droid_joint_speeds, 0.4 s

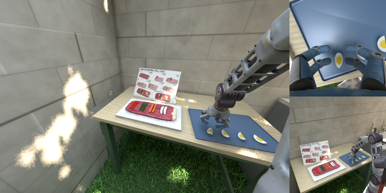R joints 26 14 124 -8 23 106, 758 -235 54, 28 -19 -94, -58 -82 0, 34, tips 18 -25 131, 18 25 131, -18 25 131, -18 -25 131. Torso joints 309. Base. Camera 333 186 460, 89 -4 -46, -4 -100 0

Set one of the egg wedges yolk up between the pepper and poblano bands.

[0.00, 0.04, 0.05, -0.03, -0.09, 0.03, 0.73, 0.000, 0.000, 0.000, 0.000, 0.000, 0.000, 0.000, 0.000, 0.000, 0.000, 0.000, 0.000, 0.000, 0.000, 0.000, 0.000]
